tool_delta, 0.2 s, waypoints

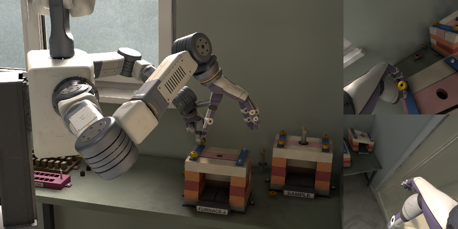R 143 405 1204, 0 100 0, 96 0 27, 96, tips 15 -12 123, 21 106 124, 4 106 125, -13 107 122, -28 104 102. L 114 684 1850, 14 99 -4, -25 0 -97, 20, tips 15 -29 124, 24 -63 125, 6 -64 125, -10 -43 56, -22 -42 51. Base. Camera 896, 0 30 95, 100 0 0

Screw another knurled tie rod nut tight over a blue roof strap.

R500500500t500500500 L500500502500500500486t502481494i498511496m499509496r500500500l501500500 B500500500
